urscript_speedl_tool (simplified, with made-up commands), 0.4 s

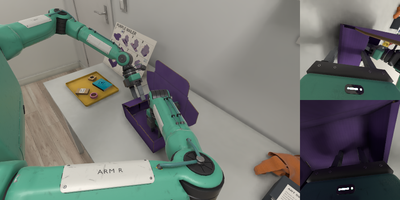R 45 646 512, 0 100 0, 54 0 -84, 46. L -40 578 676, 36 76 -54, 43 -65 -63, 76. Base. Camera 660, 1 65 76, 100 -2 0

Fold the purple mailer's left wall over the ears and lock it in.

right: speedl(in_tool([0.000, 0.000, 0.000, 0.00, 0.00, 0.00]), a=5)
right: rq_move(148)
left: speedl(in_tool([0.000, 0.012, 0.013, 0.24, 0.16, 0.03]), a=5)
left: rq_move(125)
set_base([0.000, 0.000, 0.000])
